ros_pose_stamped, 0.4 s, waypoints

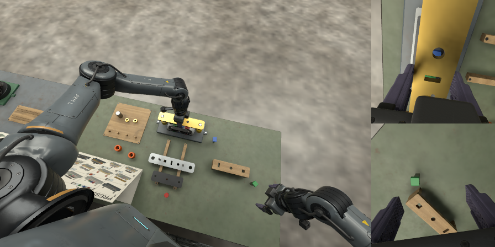R 350 -300 212, 0 0 -100, -98 18 0, 94. L 470 239 130, 0 0 -100, -94 -35 0, 56. Base. Camera 206 31 939, 30 20 -93, 56 -83 0
right_pose: {position: {x: 0.3500, y: -0.3000, z: 0.2121}, orientation: {x: -0.642, y: 0.767, z: 0.000, w: 0.002}}
right_gripper: {position: 0.0940}
left_pose: {position: {x: 0.4703, y: 0.2394, z: 0.1297}, orientation: {x: 0.820, y: -0.572, z: -0.001, w: 0.002}}
left_gripper: {position: 0.0559}
base: {forward: 0.0000, left: 0.0000, turn_left: 0.000}

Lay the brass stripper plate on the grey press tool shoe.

right_pose: {position: {x: 0.3503, y: -0.2998, z: 0.2121}, orientation: {x: -0.642, y: 0.767, z: 0.000, w: 0.002}}
left_pose: {position: {x: 0.4707, y: 0.2399, z: 0.0788}, orientation: {x: 0.821, y: -0.572, z: 0.000, w: 0.001}}
left_gripper: {position: 0.0459}
base: {forward: 0.0002, left: 0.0000, turn_left: 0.000}
